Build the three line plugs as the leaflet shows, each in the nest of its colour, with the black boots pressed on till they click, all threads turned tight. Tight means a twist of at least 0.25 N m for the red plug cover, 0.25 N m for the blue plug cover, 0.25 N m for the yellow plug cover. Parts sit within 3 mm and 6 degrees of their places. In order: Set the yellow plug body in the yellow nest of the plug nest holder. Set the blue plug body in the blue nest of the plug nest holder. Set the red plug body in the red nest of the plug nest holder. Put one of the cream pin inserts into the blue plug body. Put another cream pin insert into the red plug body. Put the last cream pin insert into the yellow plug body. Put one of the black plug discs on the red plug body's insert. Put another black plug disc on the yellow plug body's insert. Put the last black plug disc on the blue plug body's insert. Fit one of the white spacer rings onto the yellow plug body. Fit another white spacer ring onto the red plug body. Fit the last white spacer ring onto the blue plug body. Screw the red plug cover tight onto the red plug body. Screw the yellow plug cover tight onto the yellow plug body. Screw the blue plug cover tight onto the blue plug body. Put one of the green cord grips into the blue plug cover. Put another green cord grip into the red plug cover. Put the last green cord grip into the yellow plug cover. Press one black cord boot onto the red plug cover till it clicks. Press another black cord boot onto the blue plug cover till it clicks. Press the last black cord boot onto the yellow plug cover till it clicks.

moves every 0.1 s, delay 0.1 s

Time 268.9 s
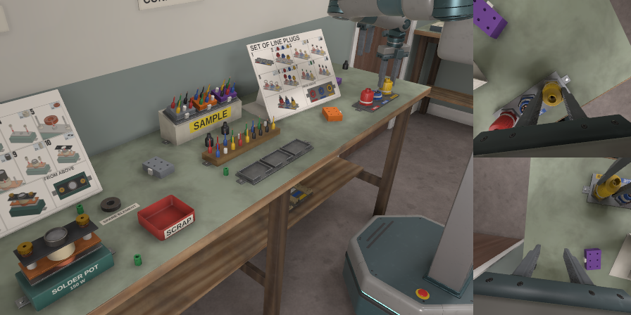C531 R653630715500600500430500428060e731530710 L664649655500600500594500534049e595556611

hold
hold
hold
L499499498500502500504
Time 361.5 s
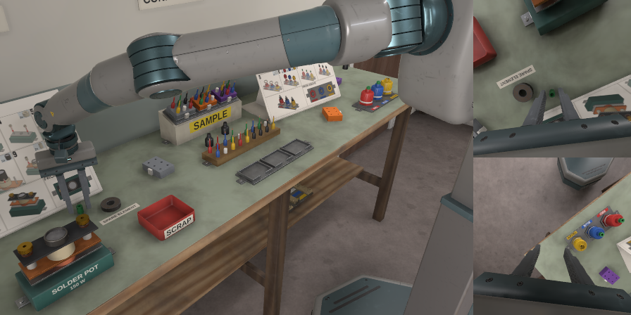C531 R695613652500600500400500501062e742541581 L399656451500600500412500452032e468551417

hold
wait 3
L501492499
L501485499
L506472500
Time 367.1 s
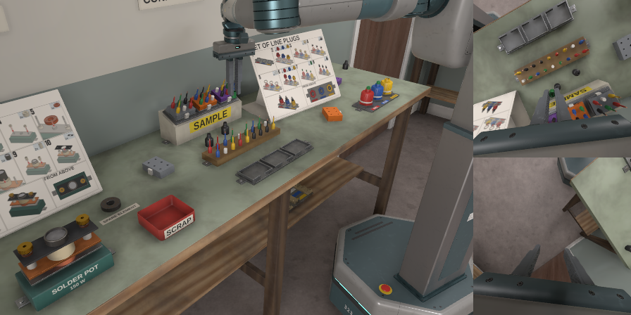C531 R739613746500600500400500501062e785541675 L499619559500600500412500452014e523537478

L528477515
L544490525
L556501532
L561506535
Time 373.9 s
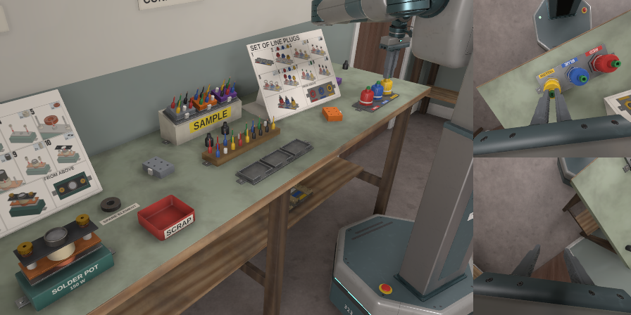C531 R739613746500600500400500501062e786541674 L664639655500600500412500452014e583566630

L499482499
hold
hold
L500497498
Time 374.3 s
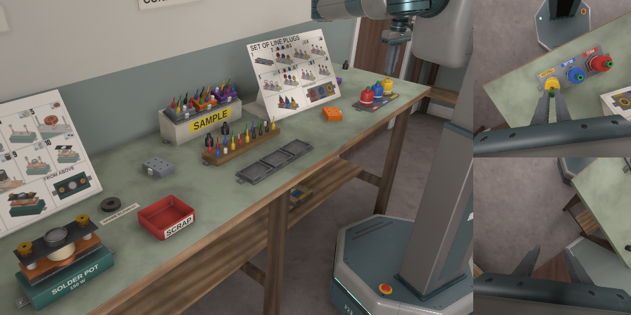C531 R739613746500600500400500501062e786541674 L664633655500600500412500452014e582562631

hold
hold
hold
hold
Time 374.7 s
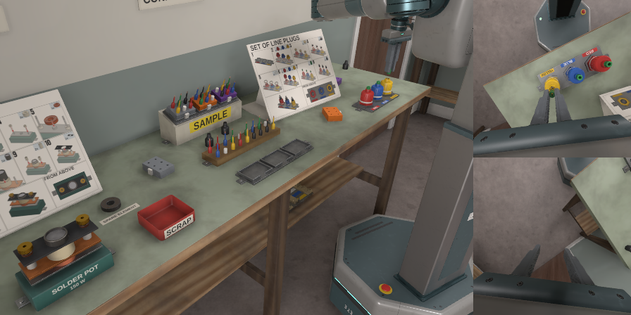C531 R739613746500600500400500501062e786541674 L664632655500600500412500452014e582562631

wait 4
L500493499
L499486499
L495479501
L488480502499500500500
L475499506497500499500
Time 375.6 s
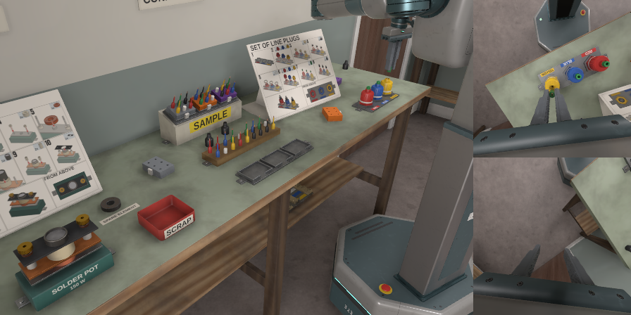C531 R739613746500600500400500501062e786541674 L664629655500600500412500452014e582560631

L463523510496500498500
L455541513495500497500
L451549514495500497500
L453548514496500497500e475523481
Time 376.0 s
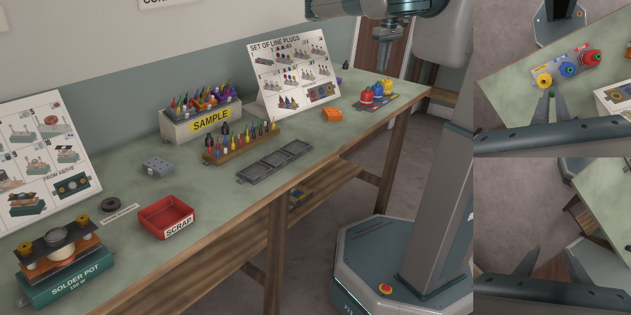C531 R739613746500600500400500501062e786541674 L654633658502600496412500452014e574563627

L457545512496500498500
L466535509
L475525506498500499500
L485518503
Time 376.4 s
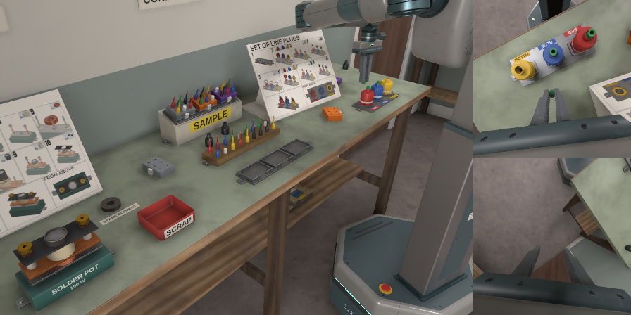C531 R739613746500600500400500501062e786541674 L640648663505599491412500452014e567570622

L493516501
L497516500
L499516499
L500513499
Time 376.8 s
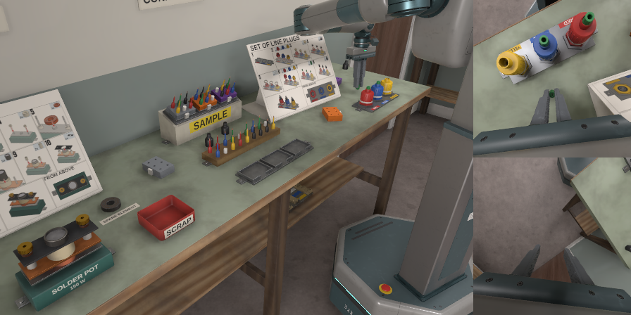C531 R739613746500600500400500501062e786541674 L637654664505599490412500452014e566573620

L500509499
hold
hold
hold
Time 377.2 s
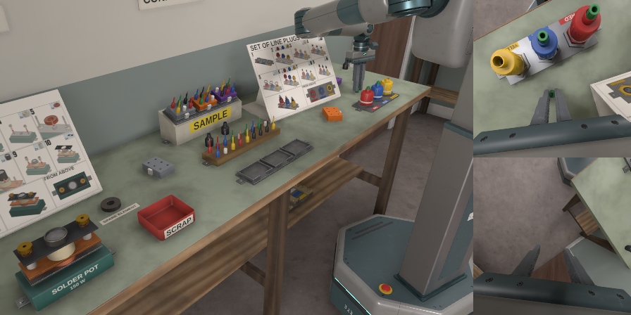C531 R739613746500600500400500501062e786541674 L637657664505599489412500452014e567575619

L500502499500500500518
hold
hold
hold
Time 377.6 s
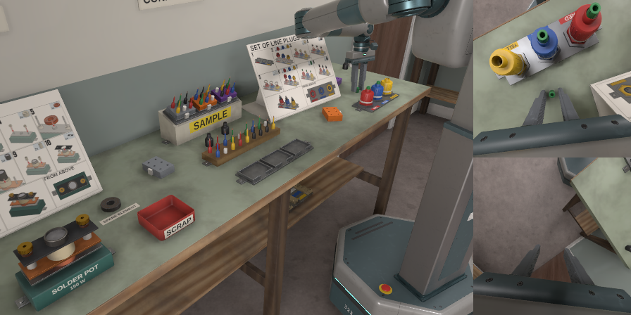C531 R739613746500600500400500501062e786541674 L637658664505599489412499452032e567575619

hold
L499494498
L499489499
L499479499
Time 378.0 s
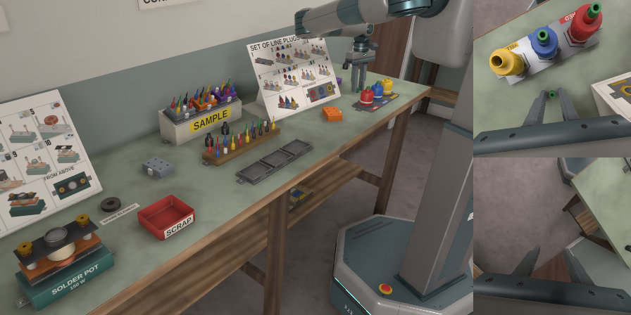C531 R739613746500600500400500501062e786541674 L637657664505599490412499452032e567575619

L500472499501500500500
L500471499504500502500e496481505
L500474498506500503500
L500481499508500504500
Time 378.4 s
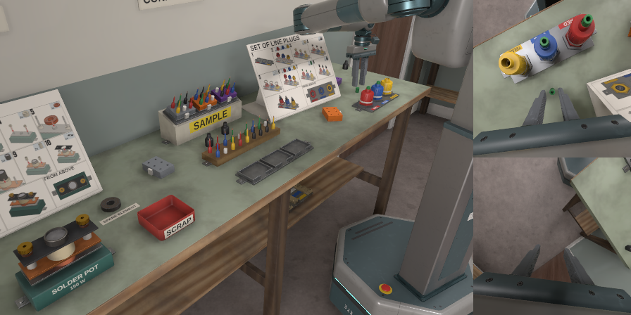C531 R739613746500600500400500501062e786541674 L637650664505599491412500452032e565571620

L500489499507500504500
L500494499505500503500
hold
hold
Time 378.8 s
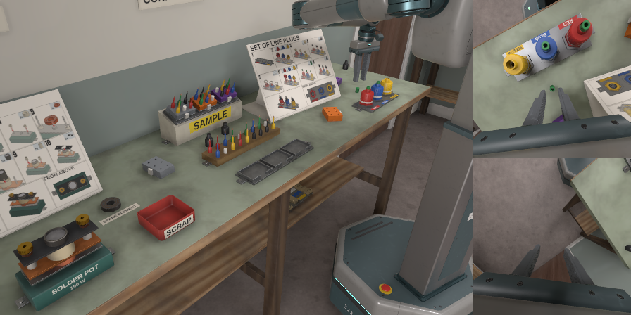C531 R739613746500600500400500501062e786541674 L637646664500600499412500452032e564567621

hold
hold
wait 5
L499505499
L499512499
